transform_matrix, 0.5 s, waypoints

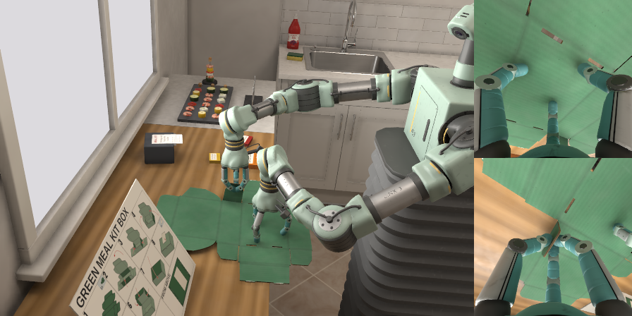R 599 -100 940, -7 0 -100, -3 100 0, 0, tips 0 -9 146, 4 4 146, -6 4 146. L 495 57 898, 0 0 -100, 48 88 1, 85, tips 0 50 147, 44 -26 146, -44 -25 147. Base. Camera 535 1204 1765, 4 -88 -48, -100 -8 5
right matrix: -0.997 -0.035 -0.071 0.599 -0.035 0.999 -0.001 -0.100 0.071 0.001 -0.997 0.940; gripper: 0.000; thumb: 0.000 -0.009 0.146; index: 0.004 0.004 0.146; middle: -0.006 0.004 0.146
left matrix: -0.877 0.481 0.004 0.495 0.481 0.877 0.004 0.057 -0.001 0.006 -1.000 0.898; gripper: 0.085; thumb: 0.000 0.050 0.147; index: 0.044 -0.026 0.146; middle: -0.044 -0.025 0.147
base: 0.000 0.000 0.000

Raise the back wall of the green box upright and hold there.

right matrix: -1.000 -0.001 -0.007 0.573 -0.001 1.000 -0.003 -0.093 0.007 -0.003 -1.000 0.942; gripper: 0.026; thumb: 0.000 0.014 0.131; index: -0.023 -0.013 0.121; middle: 0.021 -0.012 0.122
left matrix: -0.881 0.473 -0.002 0.493 0.473 0.880 0.054 0.060 0.027 0.047 -0.999 0.874; gripper: 0.095; thumb: 0.000 0.051 0.147; index: 0.037 -0.024 0.148; middle: -0.064 -0.035 0.146
